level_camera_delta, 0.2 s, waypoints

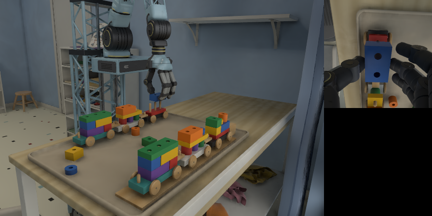R -13 232 1108, 1 100 -1, 79 -1 -62, 37, tips 0 -32 177, 30 38 178, 0 28 180, -30 38 178. Base. Camera 357, 1 26 97, 100 -2 0

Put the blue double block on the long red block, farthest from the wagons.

R500511500499500500485t500509498i500500500m500483495r500500500 B500500500
